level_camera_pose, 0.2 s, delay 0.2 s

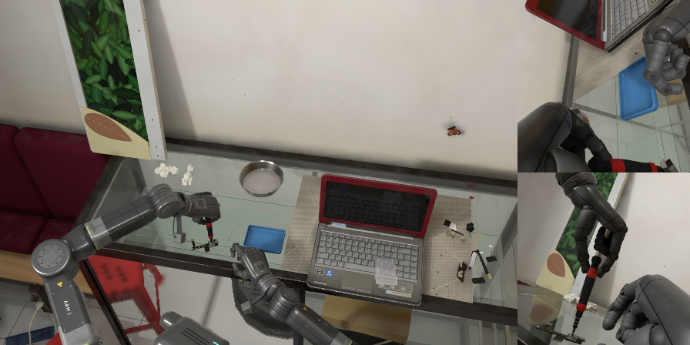R -140 1376 884, -62 57 53, -12 -74 66, 6, tips 17 32 106, 18 62 107, 7 44 75, -10 40 66, -21 39 60. L -209 1299 971, -7 95 31, -97 1 -26, 3, tips 16 -34 124, 16 -59 125, 7 -45 63, -10 -43 56, -22 -42 51. Camera 1422, -3 75 66, 100 5 0
R465844471438557553488426566006t500500500i500500500m500500500r500500500l500500500 L448825493493595531403501474003t500500500i500500500m500500500r500500500l500500500

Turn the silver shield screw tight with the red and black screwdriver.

Rl501500499 L448825492512595529405502531000t501488496i502514495
